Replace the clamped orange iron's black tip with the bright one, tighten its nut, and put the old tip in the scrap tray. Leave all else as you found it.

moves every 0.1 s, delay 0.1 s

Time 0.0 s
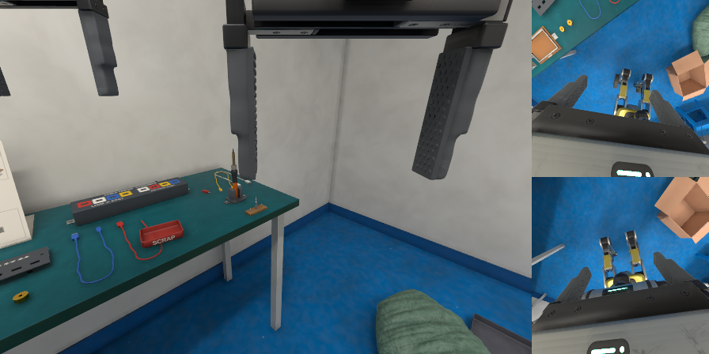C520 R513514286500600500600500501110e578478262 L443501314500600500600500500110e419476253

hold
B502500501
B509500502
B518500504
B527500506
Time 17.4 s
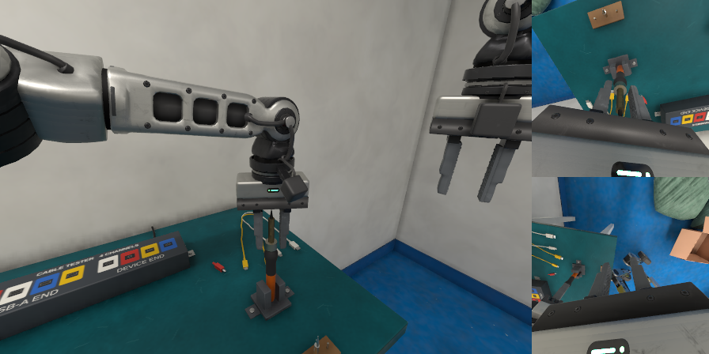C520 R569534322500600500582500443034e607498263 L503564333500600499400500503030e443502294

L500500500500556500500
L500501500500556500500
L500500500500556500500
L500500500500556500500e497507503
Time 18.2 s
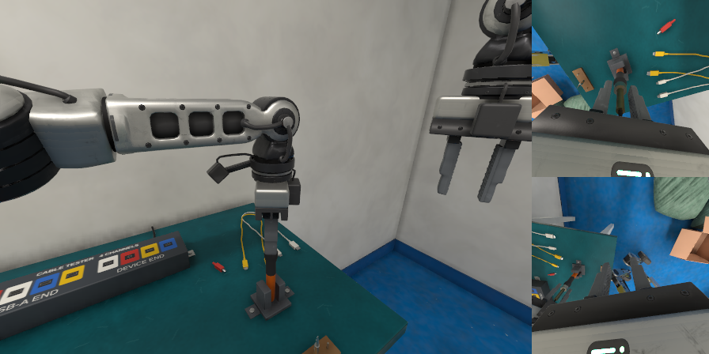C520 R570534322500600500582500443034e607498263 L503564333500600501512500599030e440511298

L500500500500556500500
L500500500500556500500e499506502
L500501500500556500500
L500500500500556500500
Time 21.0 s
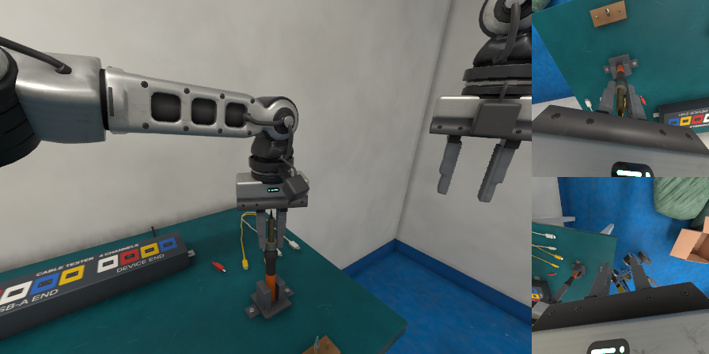C520 R569534322500600500582500443034e607497263 L503564333501600500402500478019e443501293

L500500499499444500500e509487491
L500500500500444500500
L500500500500444500500
L500500500500444500500
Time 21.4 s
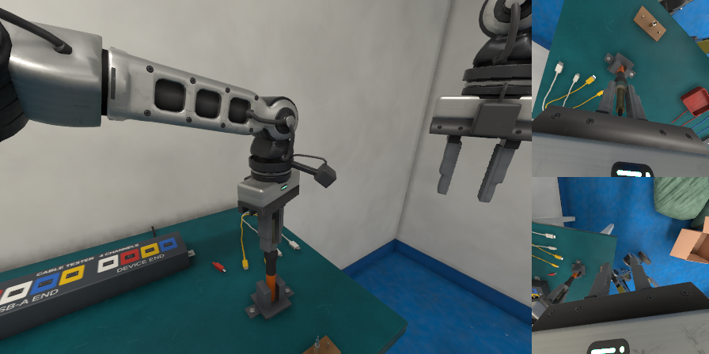C520 R570534322500600500582500443034e607498263 L503564333501600500460500408019e448495288

L500500500500447500500
L500500500500467500500
L500500500500488500500
hold
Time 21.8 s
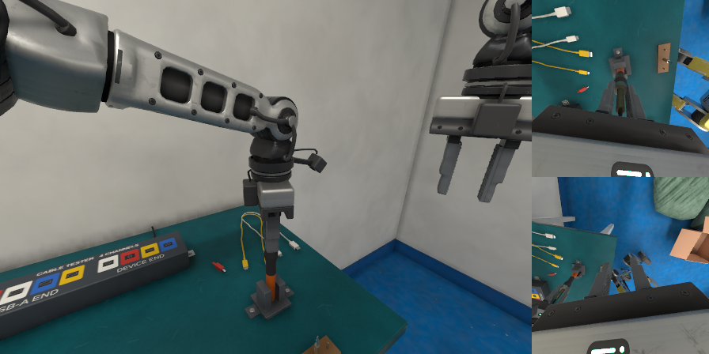C520 R570534322500600500582500443034e607497263 L503564333501600500518500402019e450493286

hold
L500500500500523500510
L500500500500547500500
L500500500500556500500
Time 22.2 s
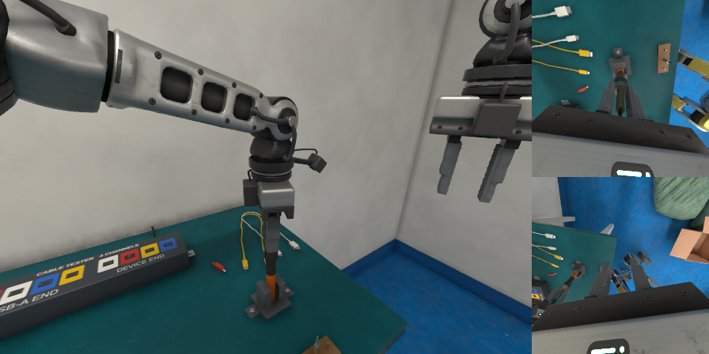C520 R570534322500600500582500443034e607497263 L503564333500600500507500400019e450493287

L500500500500556500500
L500500500500556500500
L500500500500556500500e494509506
L500500500500556500500
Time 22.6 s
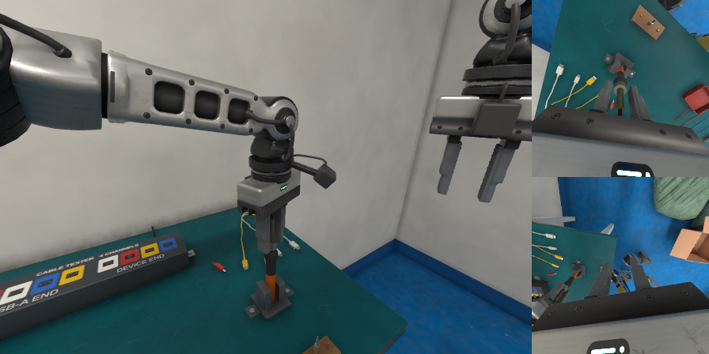C520 R570534322500600500582500443034e607498263 L503564333501600500424500435029e445499291

L500500500500556501500
L500500500500556500500
L500500500500556500500
L499500500500556500500
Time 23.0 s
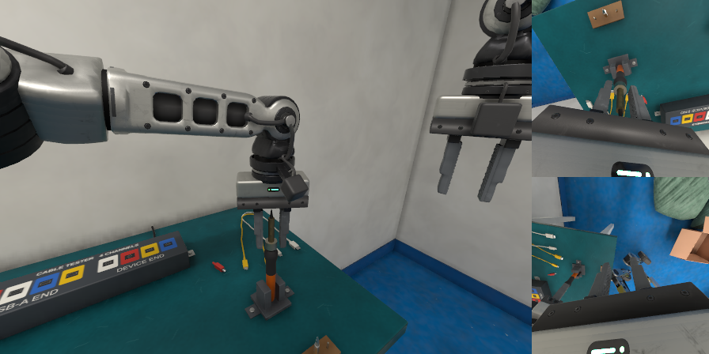C520 R570534322500600500582500443034e607497263 L503564333500600500400500502029e443503294

L500500500500556500500
L500501500500556500500e497508504
L500501500500556500500
L500500500500556500500
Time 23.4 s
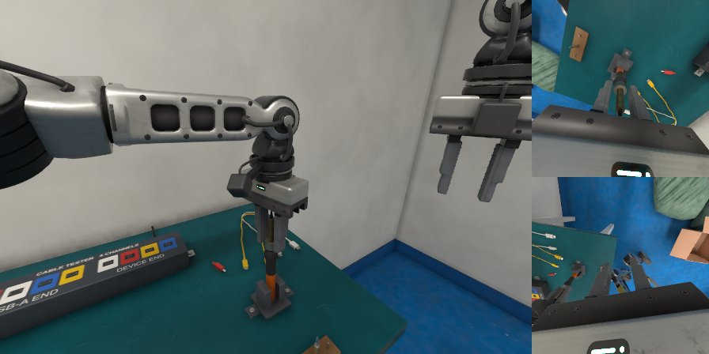C520 R570534322500600500582500443034e607497263 L503564333500600500443500582029e441508297

L500500500500556500500
L500500500500556500500
L500500500500556500500
L500500500500556500500e499505502
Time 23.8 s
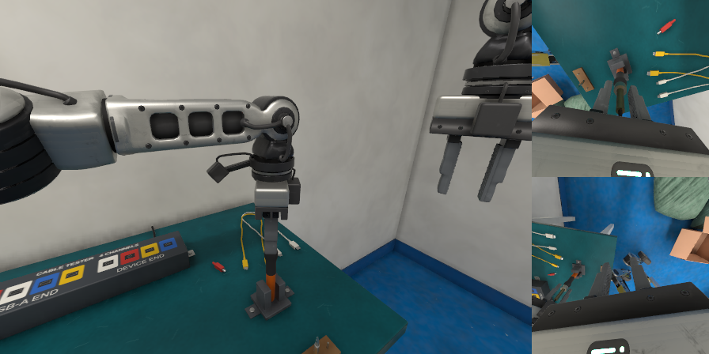C520 R570534322500600500582500443034e607497263 L503564333500600500522500597029e440513298

L500500500500556500500
L500500500500556500500
L500500500500556500500
L500500500500556500500
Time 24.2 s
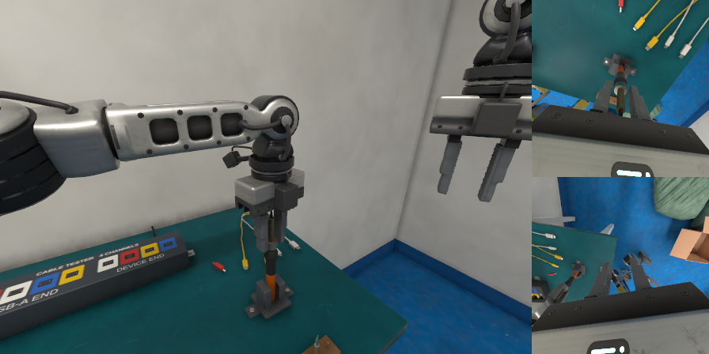C520 R570534322500600500582500443034e607497263 L503564333500600500582500558029e439514299

L500500500500556500500
L500501500500556500500
L500500500500549501470e501503501
L500500500500510501500
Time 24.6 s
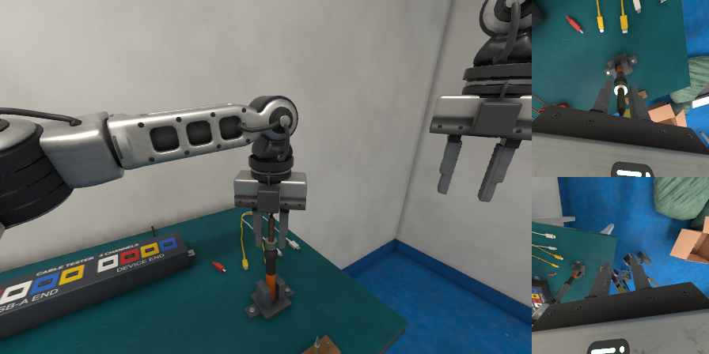C520 R570534322500600500582500443034e607497263 L503564333501600500598500478029e439518301

L500500500500468500500
L500500500500448500500
L500500500500444500500
L499500500500444500500e501490497
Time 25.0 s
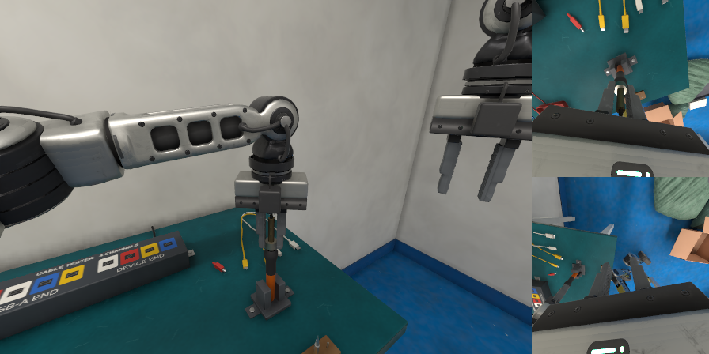C520 R570534322500600500582500443034e607497263 L503564333500600500600500502019e439517300

L499500500500444500500
L499500500500443500500
L499500500500443500500
L499500500500444501500
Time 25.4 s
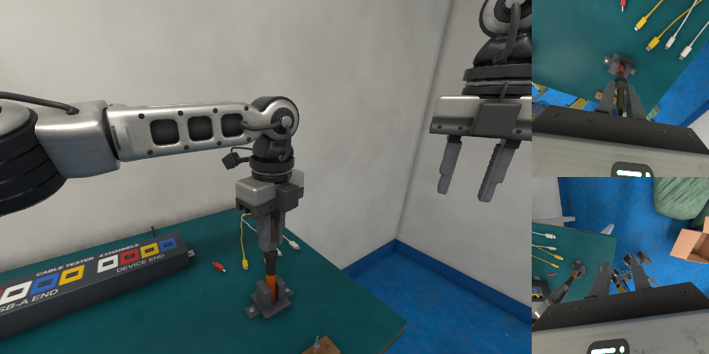C520 R569534322500600500582500443034e607497263 L503564333500600500557500582019e440513299

L499500500500444501500
L499500500500444500500e502489495
L499500500500444500500
L499500500500444501500
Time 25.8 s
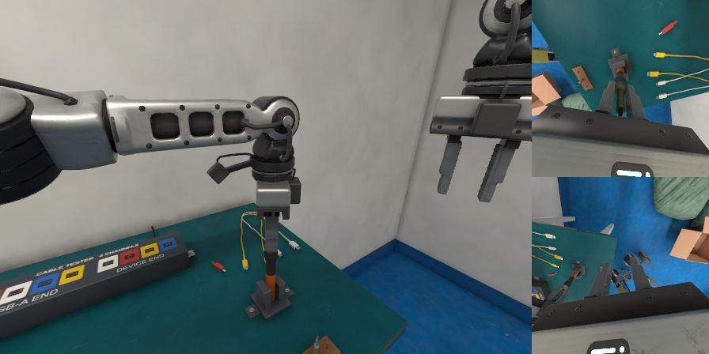C520 R570534322500600500582500443034e607497263 L503564333500600500488500599019e440510297

L499500500500444501500
L499500499500444500500
L499500499500443500500e504488494
L499500499499443500500
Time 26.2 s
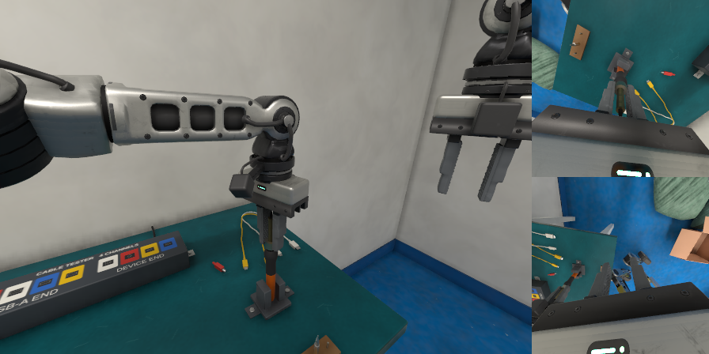C520 R570534322500600500582500443034e607497263 L503564333500600500413500549019e442505295

L499500499499444500500
L499499499500444501500
L500499499500444501500
L500500499500444500500e508487492
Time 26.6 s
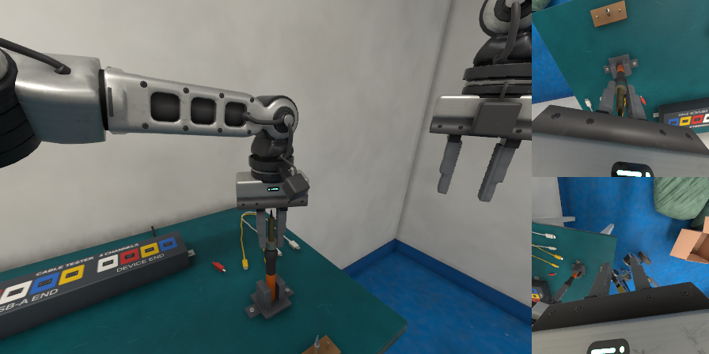C520 R570534322500600500582500443034e607497263 L503564333500600500403500478019e443502293

L500500499500444500500
L500500499499444500500
L500499500499444500500
L500499500500444500500
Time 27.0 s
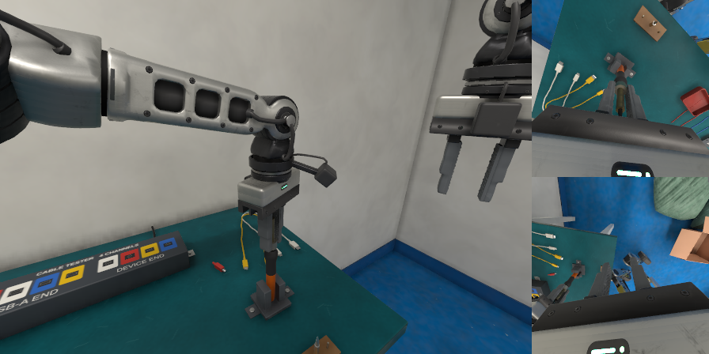C520 R569534322500600500582500443034e607497263 L503564333501600500451500413019e446497290

L500499500500448500500
L500499500500467500500
hold
L500499500500498500500
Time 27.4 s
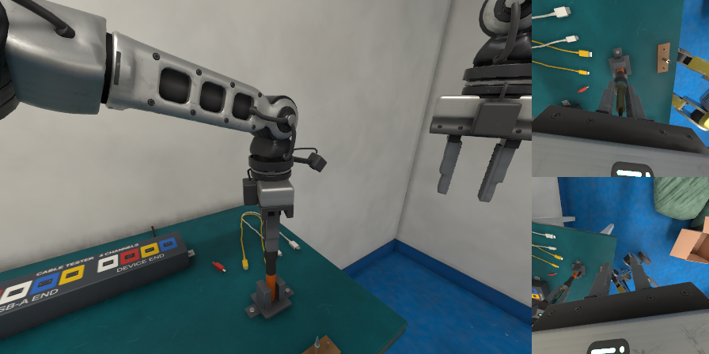C520 R570534322500600500582500443034e607497263 L503564333501600500518500402019e450493287

hold
hold
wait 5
L500499499500522500510
L500499499500544500500
